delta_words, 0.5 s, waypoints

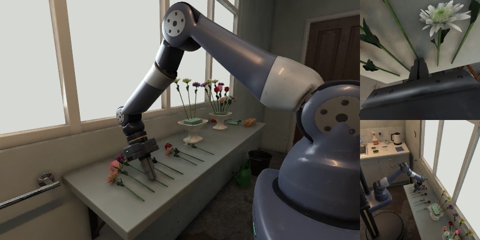R -96 308 538, 38 88 -28, 60 -1 80, 3. Base. Camera 324, 0 21 98, 100 0 0

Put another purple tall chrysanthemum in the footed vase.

R right 16 up 56 away 21 tipaway 9 ccw 3 tipleft 9 open 2 B500500500
